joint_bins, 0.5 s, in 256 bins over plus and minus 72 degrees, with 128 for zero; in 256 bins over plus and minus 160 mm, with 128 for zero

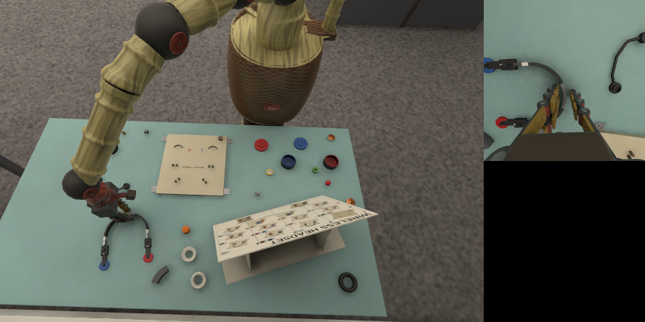R joints 41 71 12 48 0 48 37, 619 -517 21, 0 0 -100, -98 -20 0, 23. Torso joints 360. Base. Camera 851 -122 887, -47 1 -88, -3 100 2

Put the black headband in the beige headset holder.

128 127 128 129 129 127 127 1 128 128 128 128
